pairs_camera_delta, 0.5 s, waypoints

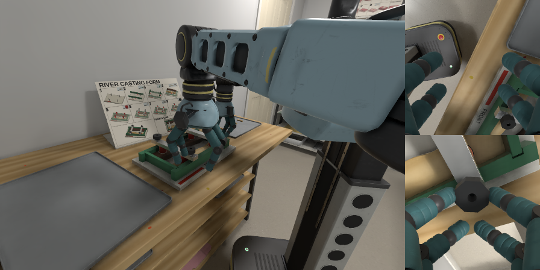R 73 -3 712, -4 92 39, 88 -15 44, 26, tips 18 -21 131, 19 21 131, -19 9 127, -19 -11 127. L -14 51 403, -4 92 39, -95 -15 28, 56, tips 19 36 131, 19 -36 131, -19 -36 131, -19 36 131. Base. Camera 376, 4 -92 -39

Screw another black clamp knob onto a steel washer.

R: position x=-20 y=+0 z=+3 rotation rx=-2.8 ry=+63.5 rz=+26.9 grip=-16 thumb thumb_x=+0 thumb_y=+9 thumb_z=-3 index index_x=+0 index_y=-14 index_z=-4 middle middle_x=+0 middle_y=+0 middle_z=+0 ring ring_x=+0 ring_y=+1 ring_z=+0 | L: position x=+0 y=+0 z=+1 rotation rx=+0.2 ry=+0.1 rz=-0.2 grip=+1 index index_x=+0 index_y=+0 index_z=+0 middle middle_x=+0 middle_y=+0 middle_z=+0 ring ring_x=+0 ring_y=+0 ring_z=+0 | base forward=+0 left=+0 turn_left=+0.0
